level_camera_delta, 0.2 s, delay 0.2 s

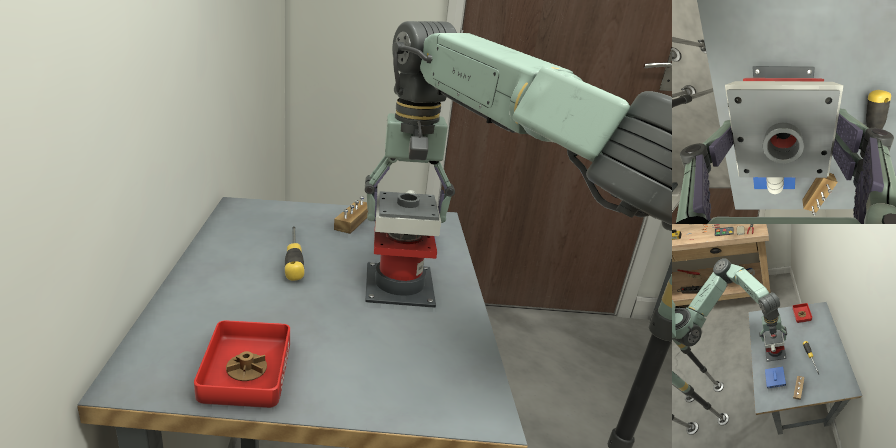R 123 340 768, 0 100 0, -100 0 8, 94. Base. Camera 473, 2 43 90, 100 -4 0

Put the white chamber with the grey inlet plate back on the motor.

R500511500500500500492 B500500500
